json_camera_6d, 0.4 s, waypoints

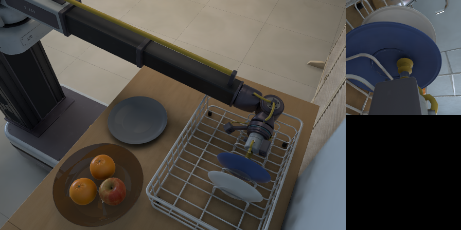R 184 136 763, -47 79 -39, -23 -54 -81, 40. Camera 809, 0 -61 -80
{"arm": {"position": [0.184, 0.136, 0.763], "rotation": [0.850, 0.293, -0.439, -0.233, -0.538, -0.810], "gripper": 0.040}}

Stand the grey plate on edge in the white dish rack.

{"arm": {"position": [0.199, 0.103, 0.764], "rotation": [0.850, 0.293, -0.438, -0.232, -0.538, -0.810], "gripper": 0.040}}
